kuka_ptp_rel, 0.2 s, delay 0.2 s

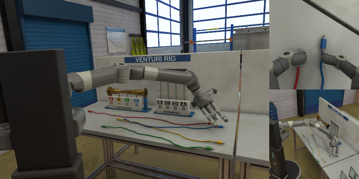R joints 42 84 -73 55 52 60 75, 283 -807 44, -14 -46 -88, -99 8 12, 27, tips 0 -26 158, 30 124 158, 0 24 160, -30 125 157. Torso joints 786. Base. Camera -824 -316 479, 98 -4 -20, -5 -100 -6

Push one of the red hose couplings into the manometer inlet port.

PTP_REL {A1 -1.93, A2 -1.40, A3 1.10, A4 3.57, A5 1.90, A6 -2.06, A7 -1.72}
